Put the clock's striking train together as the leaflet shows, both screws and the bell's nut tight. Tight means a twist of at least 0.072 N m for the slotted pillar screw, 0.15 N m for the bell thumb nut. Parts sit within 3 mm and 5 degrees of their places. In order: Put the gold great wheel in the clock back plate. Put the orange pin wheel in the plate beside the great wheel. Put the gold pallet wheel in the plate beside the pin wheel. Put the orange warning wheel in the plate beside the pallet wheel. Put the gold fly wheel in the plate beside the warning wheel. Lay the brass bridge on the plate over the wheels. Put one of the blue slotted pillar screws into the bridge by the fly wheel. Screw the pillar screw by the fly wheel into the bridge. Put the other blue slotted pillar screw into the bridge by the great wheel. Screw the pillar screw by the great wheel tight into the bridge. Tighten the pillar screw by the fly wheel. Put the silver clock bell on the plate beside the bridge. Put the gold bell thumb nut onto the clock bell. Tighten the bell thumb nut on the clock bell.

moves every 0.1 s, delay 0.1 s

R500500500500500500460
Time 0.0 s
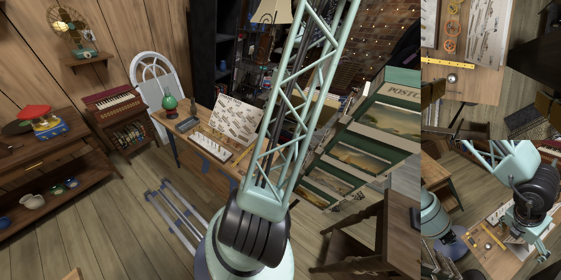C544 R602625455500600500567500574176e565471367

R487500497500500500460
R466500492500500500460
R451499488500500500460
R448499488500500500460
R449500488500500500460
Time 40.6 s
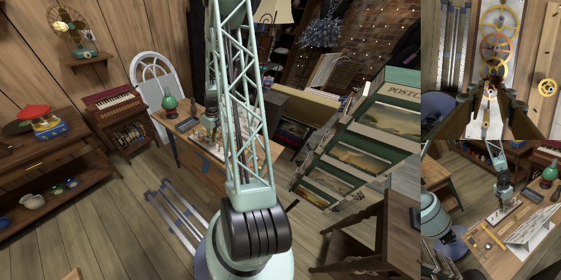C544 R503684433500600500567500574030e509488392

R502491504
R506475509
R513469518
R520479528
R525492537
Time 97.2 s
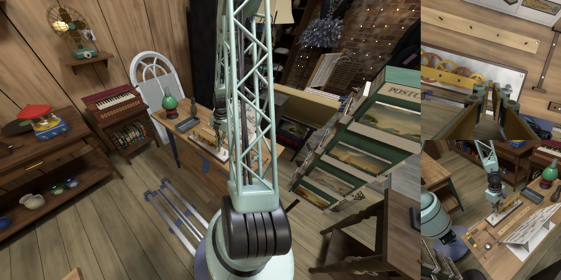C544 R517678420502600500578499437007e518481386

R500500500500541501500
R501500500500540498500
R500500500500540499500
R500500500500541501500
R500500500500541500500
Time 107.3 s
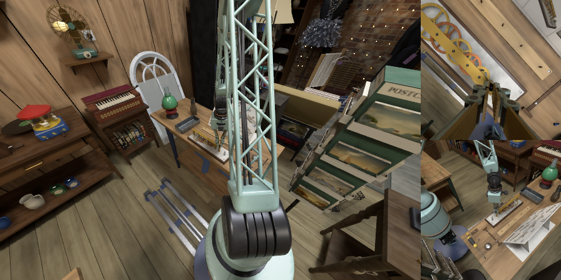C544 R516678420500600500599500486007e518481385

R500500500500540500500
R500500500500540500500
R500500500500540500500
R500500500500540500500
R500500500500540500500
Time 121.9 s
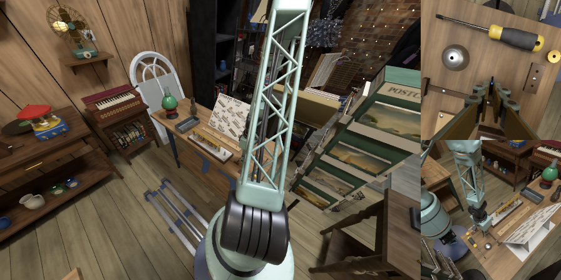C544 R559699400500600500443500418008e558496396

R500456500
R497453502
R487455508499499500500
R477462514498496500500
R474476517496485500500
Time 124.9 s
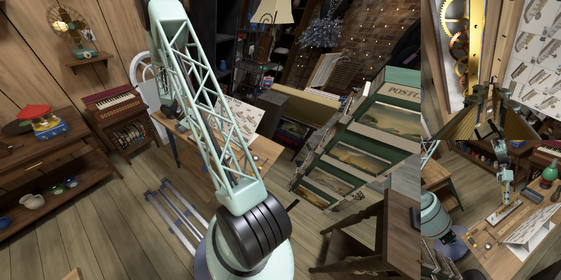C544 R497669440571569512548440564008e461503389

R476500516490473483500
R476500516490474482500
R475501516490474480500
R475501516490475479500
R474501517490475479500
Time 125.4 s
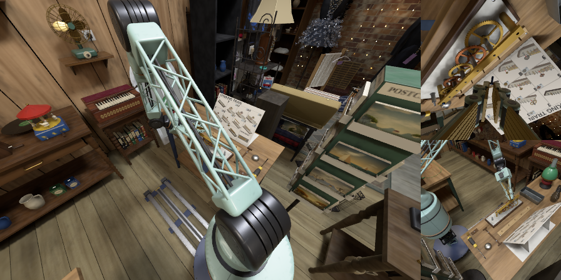C544 R484669449579550536492450586008e442516387

R474501517490476478500
R474500517491477477500
R473501518492477476500
R475504517492479477500
R478508515493481479500
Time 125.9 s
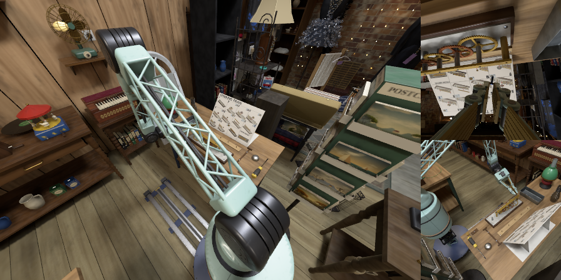C544 R470669459574528562441482579008e427531385

R487512509497488487500
R496514503500495495500
R500510501
hold
hold
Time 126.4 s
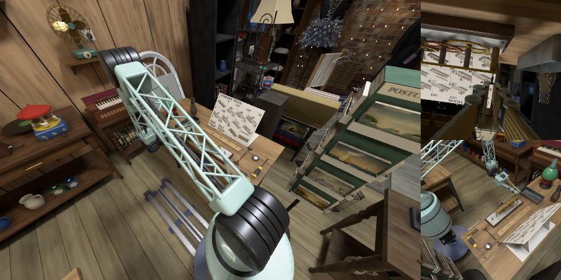C544 R463675463567518573426500568008e421543387

hold
hold
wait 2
R501500501
hold
hold
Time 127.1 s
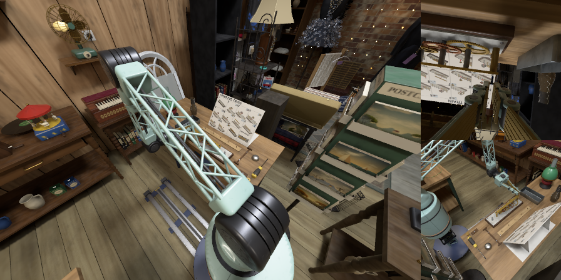C544 R463675463566518573426500567008e421543387

hold
hold
R500501499
R499502499
R499503499
R500503500
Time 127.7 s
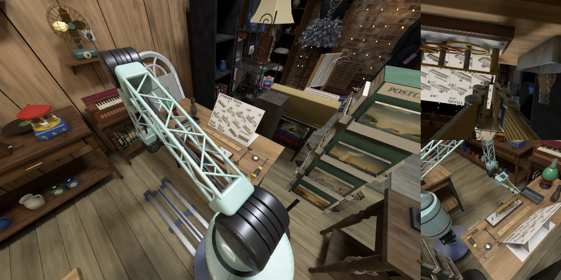C544 R463675463566518573426500567008e421543387

R500503500
R500503500
R500504499
R500504500
R500504500
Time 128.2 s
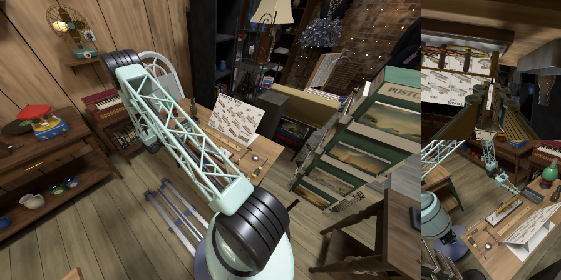C544 R463677463566518573426500567008e421545387

R500504500
R500500500500500500500
R501500500
hold
R500500500499500501500
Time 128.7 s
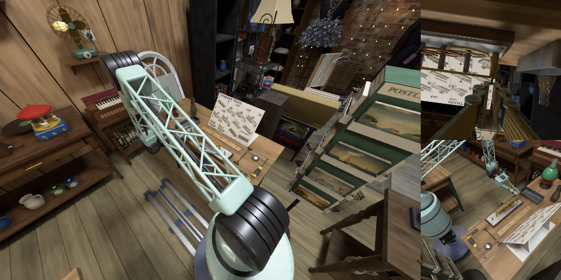C544 R463677463566517573426500567008e420546387

hold
R500500500
hold
R501496500
R501492500
R501492500
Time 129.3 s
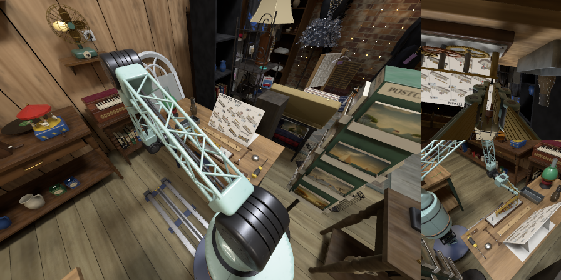C544 R463677463566518573426500567008e421545387

R500498501
hold
hold
hold
hold
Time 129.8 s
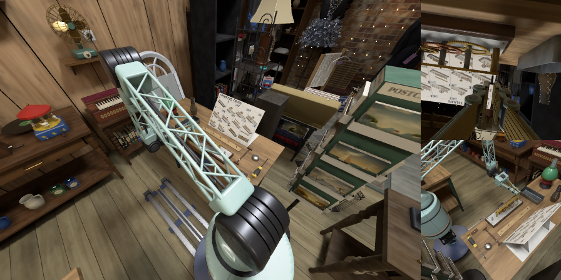C544 R464675463566518573426500568008e421543387

hold
R499500499
R498500499
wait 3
R500499501
hold
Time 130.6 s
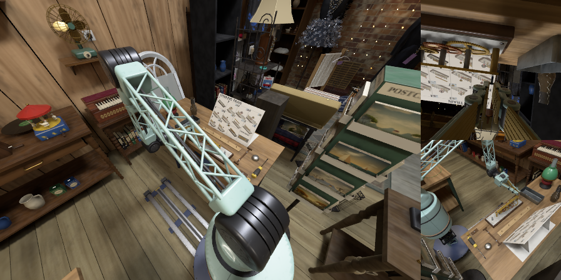C544 R463675463566518573426500568008e421543387

R501500500
R500502500
R500503500
R500503500
R500503500
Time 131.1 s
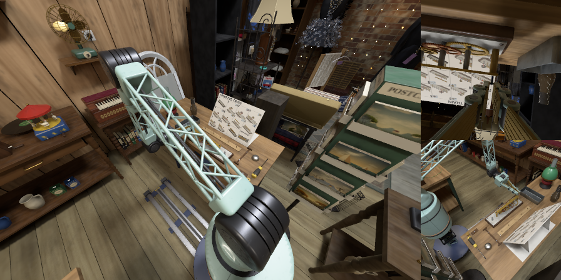C544 R463676463566518573426500568008e421543387

R500503500
R500504500
R500504500
R500503500
hold
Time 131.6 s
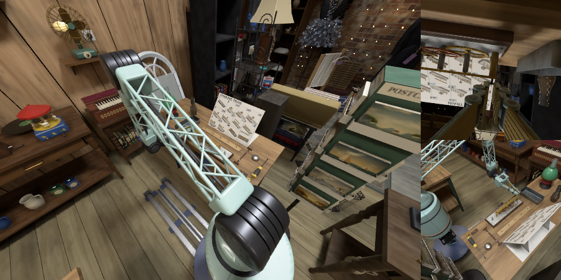C544 R463677463566518573426500568008e421545387

hold
R500493500
R500487500
R500489500
R500497500
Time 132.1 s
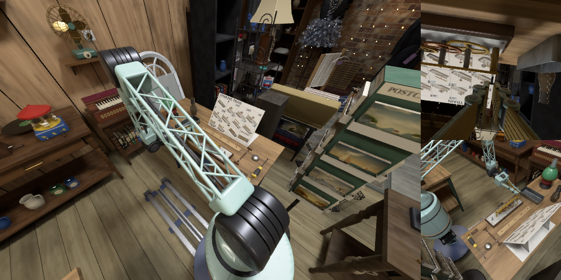C544 R463674463566518573426500567008e421543387

hold
hold
hold
R500501500
R501504501
R501505501
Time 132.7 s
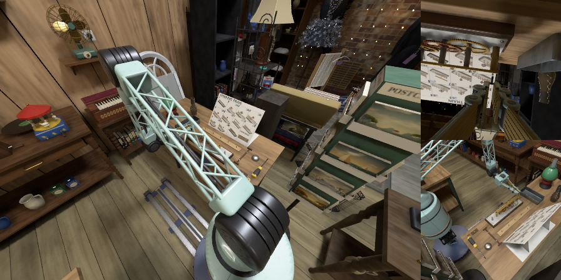C544 R463674463566518573426500568008e421542387

R501505501
R500503500
R500503500
R500503500
R500505500
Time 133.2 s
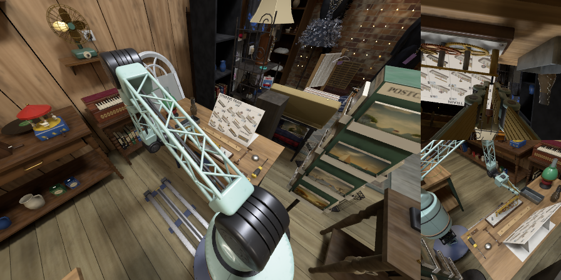C544 R463676463566518573426500568008e421544387

R500500500500500500500
hold
hold
hold
hold
hold
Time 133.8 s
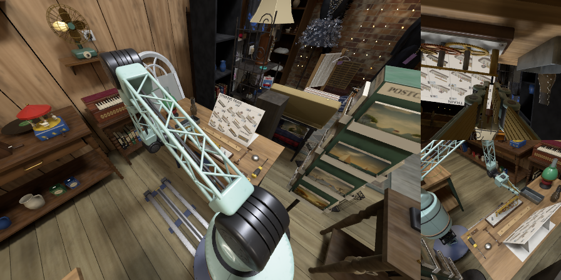C544 R463676463566518573426500568008e421545387

hold
R500498500499500500500
R500496500
hold
hold
R500500500
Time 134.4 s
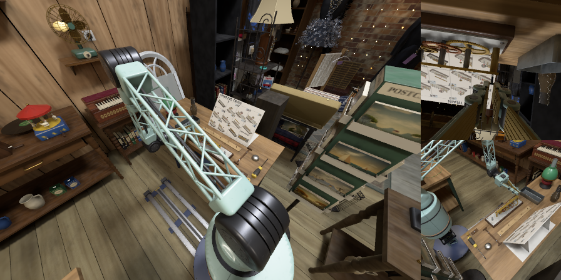C544 R463675463566518572426500568008e422543387

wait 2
R500501500
R499502499
R499503499
R499503499
R500503500
R500503500
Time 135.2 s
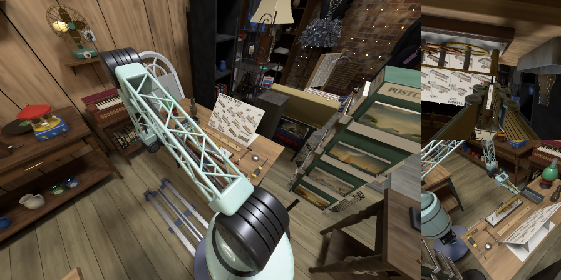C544 R463676463566518572426500568008e421544387

R500503500
R500503500
R500504500
R500504500
R500503500
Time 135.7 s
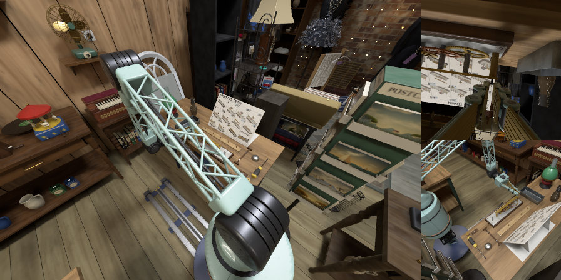C544 R463678463567518572426500568008e420546387

R500501500500500500506
hold
R500500500
hold
hold
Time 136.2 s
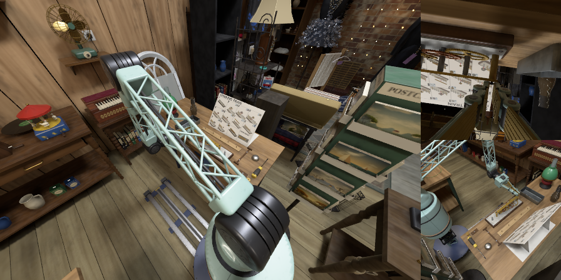C544 R463679463567518572426500568008e420547388

hold
R500500500500500500511
hold
hold
hold
R499495499
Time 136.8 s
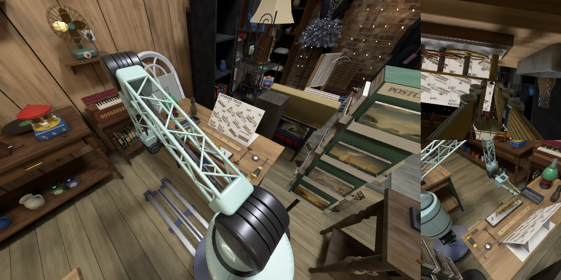C544 R463679463567518572426500568019e420547388

R497487497
R497483496496502500500
R500486498489507498500
R502491501481511498500
R502497502475512500500
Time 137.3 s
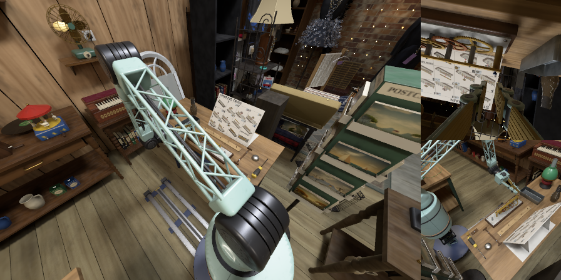C544 R463672462571524566431509571019e422539385

R502498502473511504500
R502500502472508507500
R502500502471505511500
R502500502472502514500
R503499503473500516500
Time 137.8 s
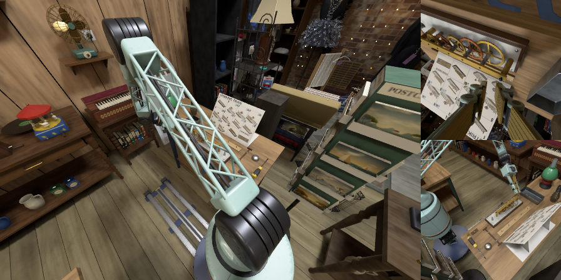C544 R464672463575556535439540568019e435524387

R502500502475498518500
R503500503477496519500
R503500503480493521500
R503501503482492522500
R503499502485491522500
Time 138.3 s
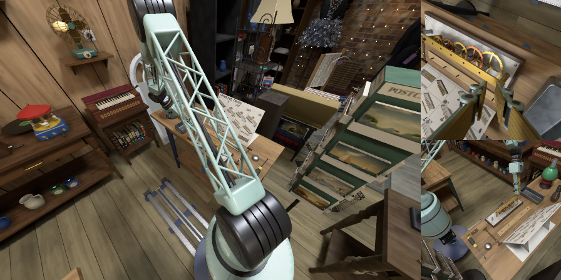C544 R464672464551586510421542545019e457509391

R502500503488489522500
R503500502490489521500
R503501502493489520500
R502501503496488519500
R503502502498488518500
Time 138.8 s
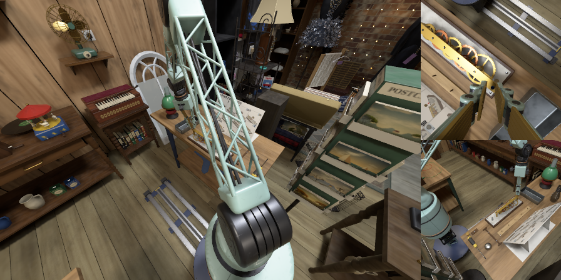C544 R465672465517598500404517520019e477500394

R503506502499491514500
R503509501500495509500
R502507500
R502503500500499502500
hold
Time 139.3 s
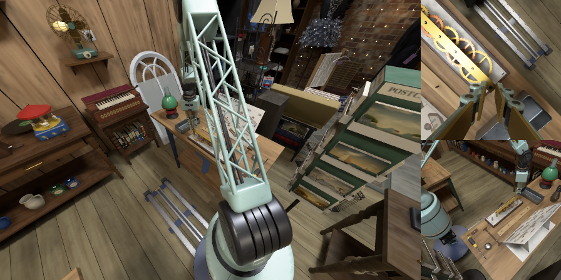C544 R466675466501600500400501509019e488498396

hold
R499504499500501500496
R499509499
R500510500
R501506500
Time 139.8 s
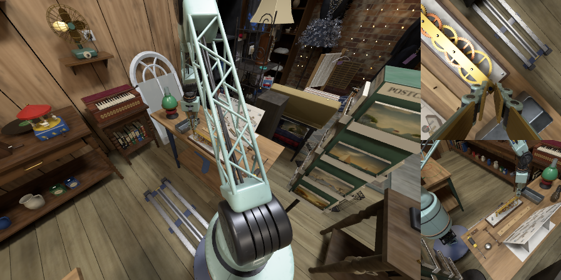C544 R466677466500600500400500509015e488499397

R500503500
hold
hold
R500501500500500500492
R500501500500500500485
hold
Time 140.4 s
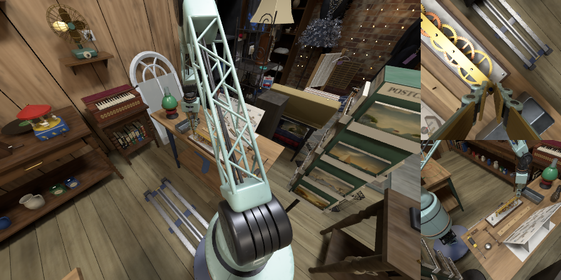C544 R466678466500600500400500509015e488500398

hold
hold
hold
R500501500500509500500
R500500500500525500500
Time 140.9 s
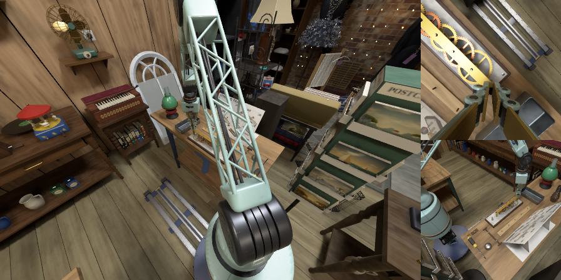C544 R466678466500600500401500510007e488500398

R500500500500536500500
R500501500500540500500
R500501500500540500500
R499501500500540500500
R499501500500540500500
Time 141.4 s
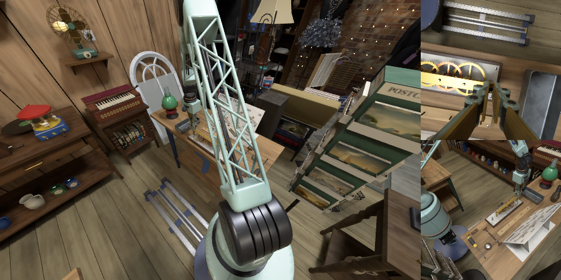C544 R466678466500600500429500571007e488500398

R499500500500540500500
R500500500500540500500
R500500500500540500500
R499500500500540500500
R499500500500540500500
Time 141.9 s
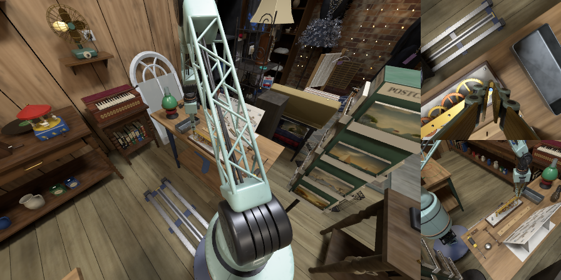C544 R466678466500600500497500600007e488500398

R499500500500540500500
R500500500500540500500
R500500500500540500500
R500501500500540500500
R499501500500540500500
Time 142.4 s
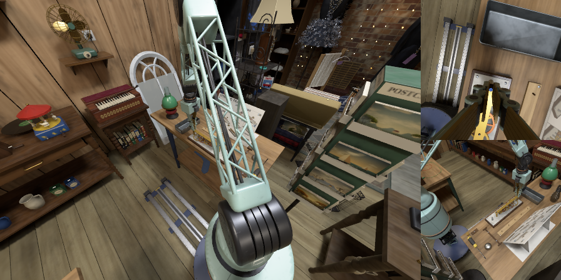C544 R466678466500600500566500575007e488500398

R499500500500540500500
R499501500500540500500
R500500500500540500500
R500500500500540500500
R500501500500540500500
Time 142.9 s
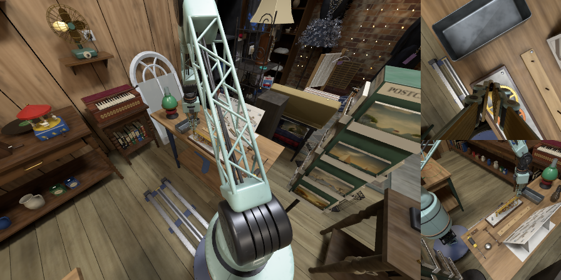C544 R466678466500600500600500509007e488500398

R499501500500540500500
R500501500500541500500
R500501500500540500500
R500501500500540500500
R500501500500540500500
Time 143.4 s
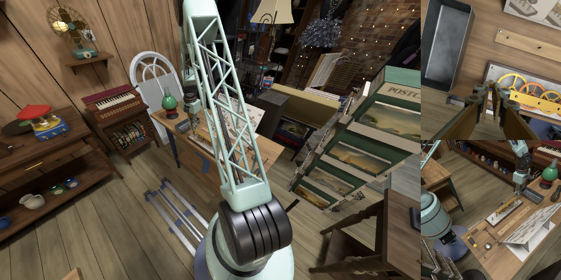C544 R466678466500600500579500439007e488500398

R500501500500540500500
R500501500500541500500
R500501500500541500500
R500501500500540500500
R500501500500540500500
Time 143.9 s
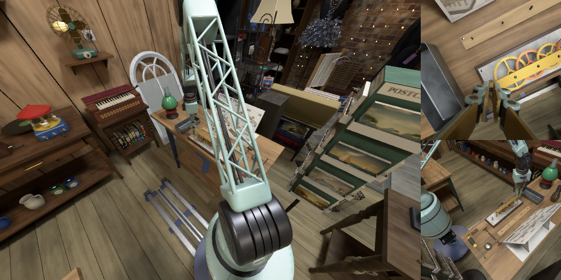C544 R466678466500600500515500401007e488500398

R500501500500540500500
R500501500500540500500
R500501500500541500500
R500501500500541500500
R500501500500536500500
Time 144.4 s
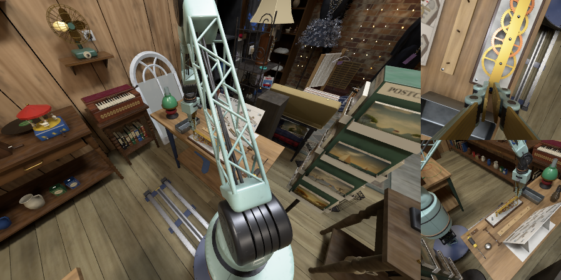C544 R466678466500600500443500418007e488500398

R500501500500521500500
hold
R500501500500501500500
hold
R500501500500500500510
R500501500500500500508
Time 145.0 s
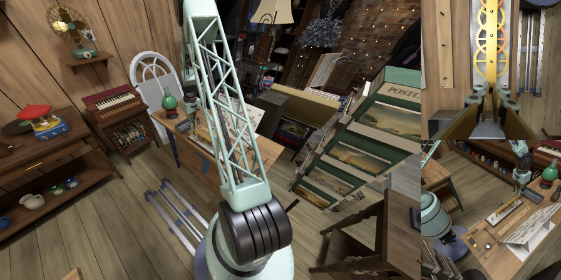C544 R466678466500600500423500436007e488500398

hold
hold
R500501500500496500500
R500501500500481500500
R500501500500466500500
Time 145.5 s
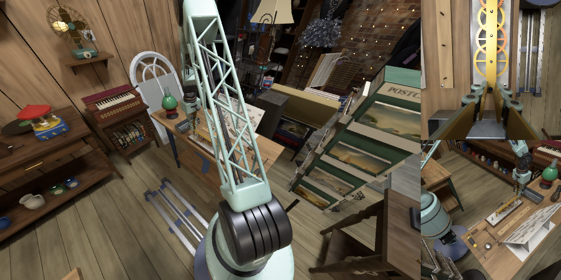C544 R466678466500600500424500435016e488500398

R500501500500460500500
R500501500500459500500
R500501500500459500500
R500501500500459500500
R500501500500460500500
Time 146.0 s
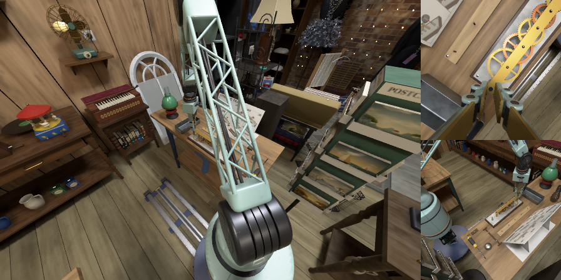C544 R466678466500600500484500401016e488500398

R500501500500460500500
R500501500500460500500
R500501500500460500500
R500501500500460500500
R500501500500460500500
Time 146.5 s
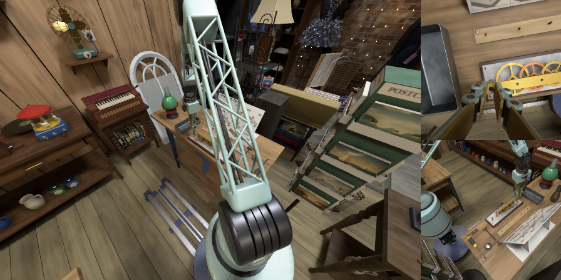C544 R466678466500600500556500417016e488500398

R500501501500460500500
R500501501500460500500
R500501500501460500500
R500501500501460500500
R500501500500459500500
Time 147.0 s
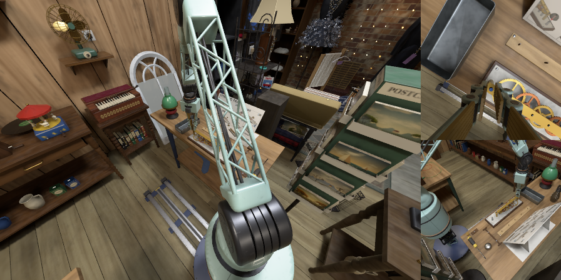C544 R466678466500600500598500478016e488500398

R500501500500460500500
R501501500500460500500
R500501500500460500500
R500501501500460500500
R500501500500460500500
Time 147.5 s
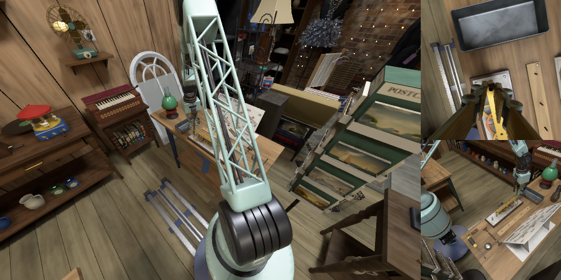C544 R466678466500600500586500551016e488500398

R500501500500460500500
R500501500500460500500
R500501500500460500500
R500501500500460500500
R500501500500460500500
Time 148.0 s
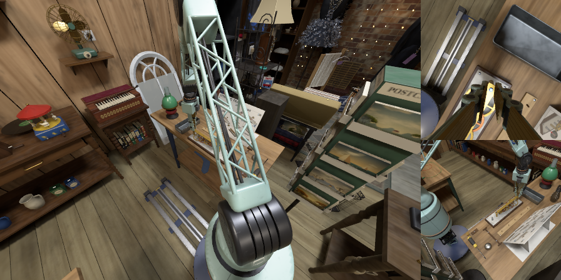C544 R466678466500600500528500596016e488500398

R500501500500460500500
R500501500500460500500
R500501500500460500500
R499501500500460500500
R500501500500460500500
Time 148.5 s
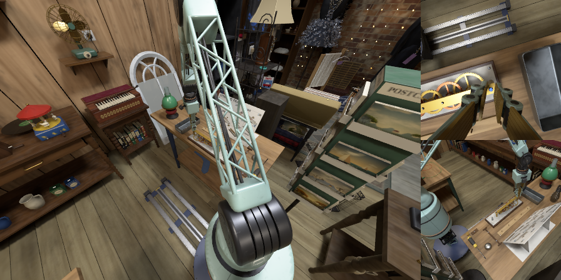C544 R466678466500600500454500589016e488500398

R500501500500460500500
R500501500500460500500
R500501500500460500500
R500501500500460500500
R500501501500472500500
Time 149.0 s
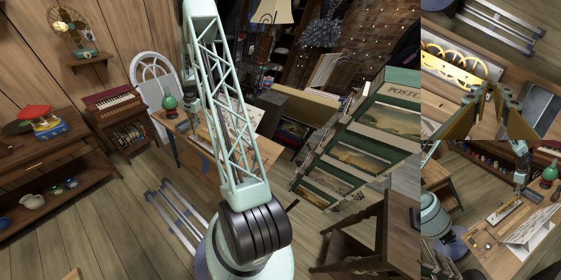C544 R466678466500600500406500534016e487500398

R500501500500488500500
hold
hold
R501501500500501500484
hold
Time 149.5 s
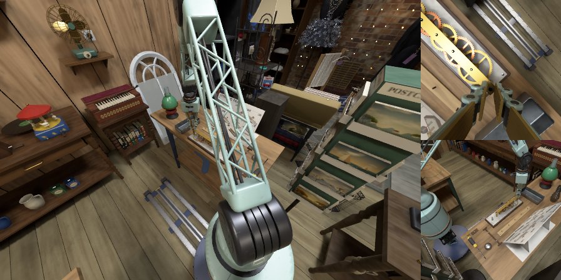C544 R466678466500600500400500508016e487500398

hold
R500501500
hold
hold
R500500500500505500500
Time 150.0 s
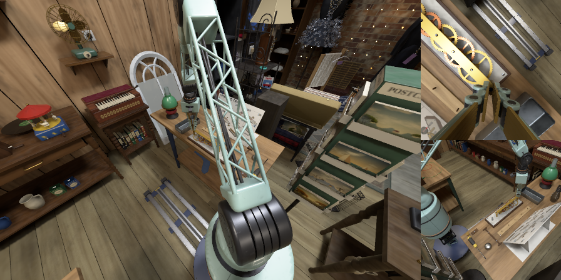C544 R466678466500600500400500508007e487500398

R500500500500520500500
R500500500500534500500
R500500500500539500500
R500500500501540500500
R500500500501540500500
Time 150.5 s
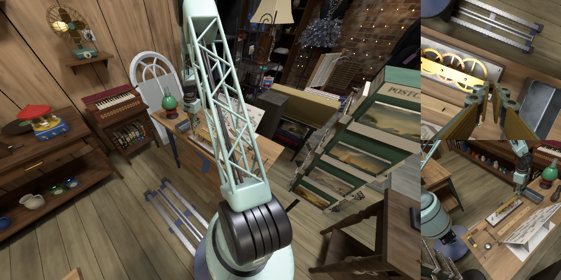C544 R466678466500600500417500555007e488500398

R500500500500540500500
R500500500500540500500
R500500500500540500500
R500500500500540500500
R500500500500540501500
